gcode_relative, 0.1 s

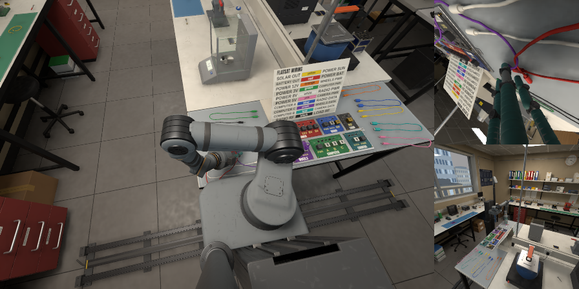R 367 -21 903, 42 -69 -59, -32 50 -81, 33. Base. Camera 3 158 1700, 46 -8 -89, -17 -98 0

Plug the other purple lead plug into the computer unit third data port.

G91 G1 X1.7 Y-4.8 Z-1.9 A1.3 B0.8 C1.6 S33.3
